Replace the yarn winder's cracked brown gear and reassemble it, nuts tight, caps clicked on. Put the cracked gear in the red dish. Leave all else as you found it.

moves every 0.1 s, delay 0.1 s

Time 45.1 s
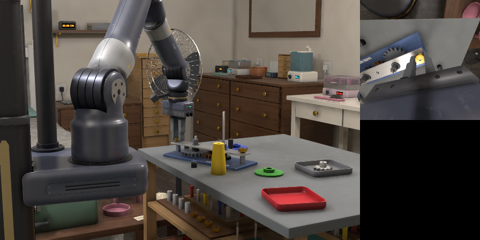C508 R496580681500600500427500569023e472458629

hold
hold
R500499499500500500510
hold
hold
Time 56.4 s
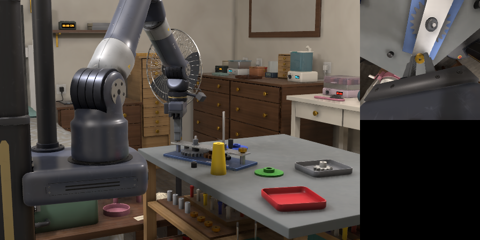C508 R496580681500600501497501400023e472458629

R500499499500444499500
R500499499500443499500
R500499499500444499500
R500499499499444499500
R500499499499443499500
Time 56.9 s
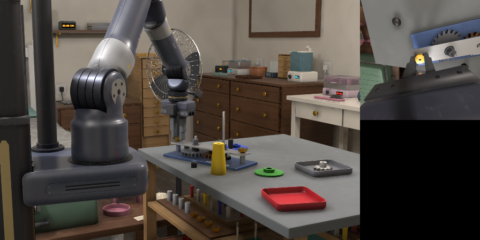C508 R496580681500600501585501447023e472458628

R500499499500443499500
R500499499500445499500
R500499499500444499500
R500499499500444499500
R500499499500444499500
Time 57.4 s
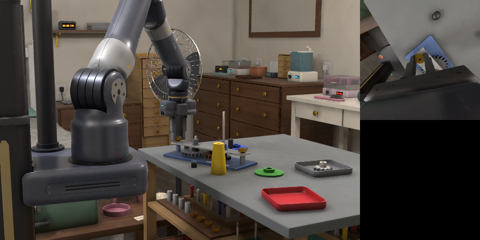C508 R496580681499600500587500548023e472458629

R500499499500444499500
R500499499501444499500
R500499499501443499500
R500499499500444499500
R500499499500444499500
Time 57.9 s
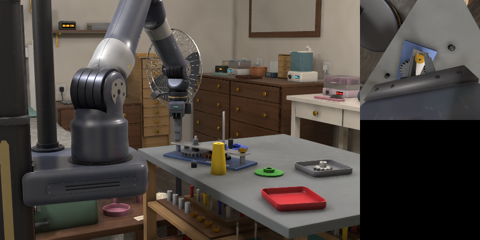C508 R496579681500600500501500600023e472458629

R500499499501444499500
R500499499501447499500
R500499499500468499500
R500499499500489500500
hold
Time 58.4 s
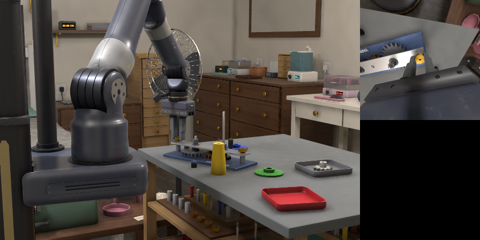C508 R496579681500600500421500562023e471458628

hold
R500499499500500500510
hold
hold
hold
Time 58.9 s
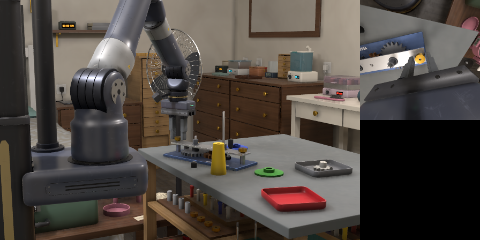C508 R496579681500600500420500561033e472458628

R500500499500504500500
R500500499500523500500
R500499499500544500500
R499499500501555500500
R499499500501556500500
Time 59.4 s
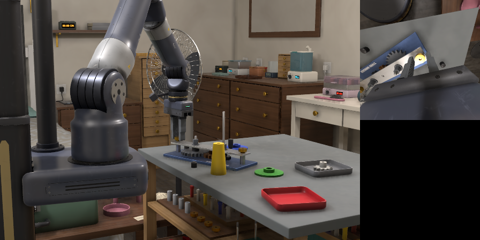C508 R496579681500600500455500589033e472458629

R500499499500555500500
R500499499500555500500
R500500499500556500500
R500500499501556501500
R500499499501556501500
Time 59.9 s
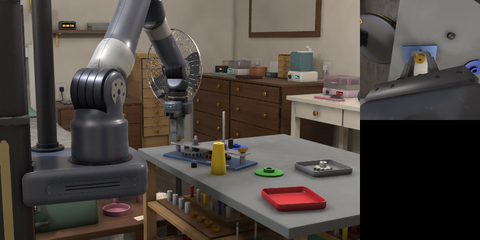C508 R496580681501600500555500584033e471458629

R500499499500556500500
R500499499500556500500
R500500499501556500500
R500499499501557501500
R499499499500556501500
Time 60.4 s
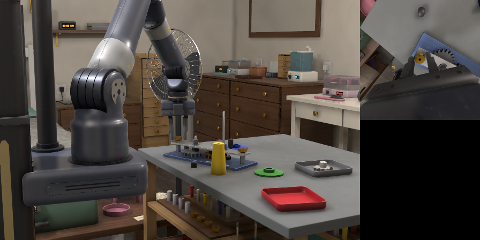C508 R496580681501600501600499493033e471458628

R500499499500556501500
R500500499500555500500
R500500499501556500500
R499499499501556500500
R500499499500556500500
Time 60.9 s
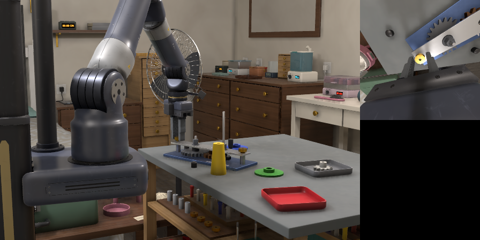C508 R496580681500600501543500410033e471458629

R500499499500556501500
R500499499501556501500
R500499499501556500500
R500500499500556500500
R500500499500556500500
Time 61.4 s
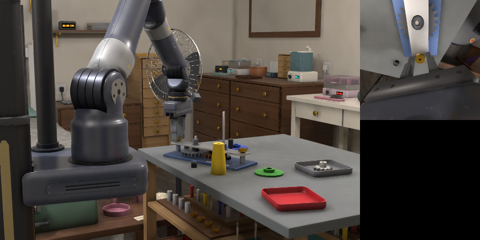C508 R496579681500600500442500419033e471458628

R500499499501556500500
R499499499501551500467
R500499499500532500500
hold
R500499500500502500500
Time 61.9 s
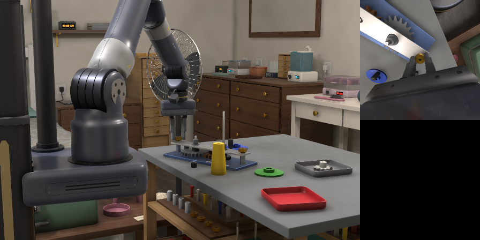C508 R496579681500600500401500486023e471458628

R500499500500496500500
R500499500500476500500
R500499500500455500500
R500499500500445500500
R500499500500444500500
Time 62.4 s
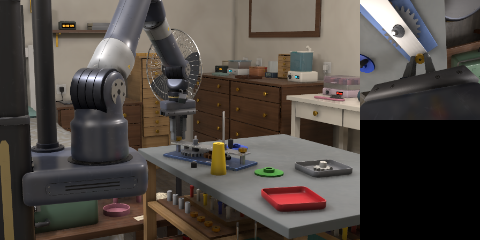C508 R496579681500600500416500445023e471458629

R500499500500443500500
R500499499500443499500
R499499499500444499500
R499499499500444499500
R499499499500444499500
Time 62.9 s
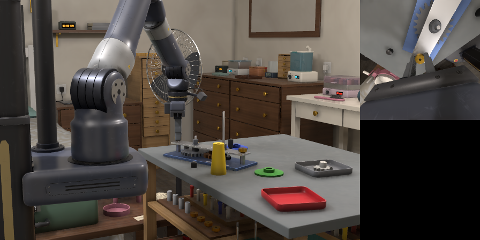C508 R496579681500600501507501400023e472458628

R499499499499443499500
R499499499499444499500
R500499499500445500500
R500499499499445500500
R500499499499445499500
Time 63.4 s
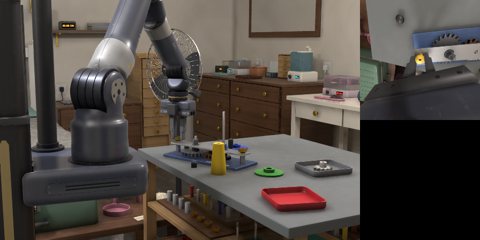C508 R496579681500600501590500457023e472458628

R500499499500443499500
R500499499500444499500
R500499499500444499500
R500499499500444499500
R500499499500445499500
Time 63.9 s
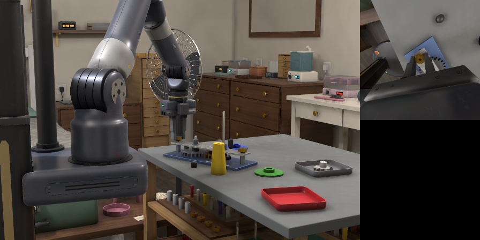C508 R495579681499600500581500558023e472458628

R500499499500445499500
R500499499500444499500
R500499499501444499500
R500499499501444499500
R500499499501444499500
